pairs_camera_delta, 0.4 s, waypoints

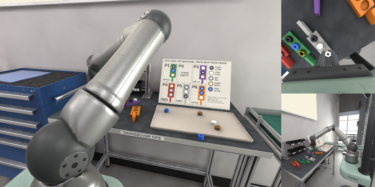R -213 67 761, -1 94 34, 71 24 -66, 18. Base. Camera 385, 1 -94 -35

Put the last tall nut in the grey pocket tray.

position x=-14 y=+1 z=+3 rotation rx=+0.2 ry=-1.4 rz=-0.3 grip=-18 | base forward=+0 left=+0 turn_left=+0.0
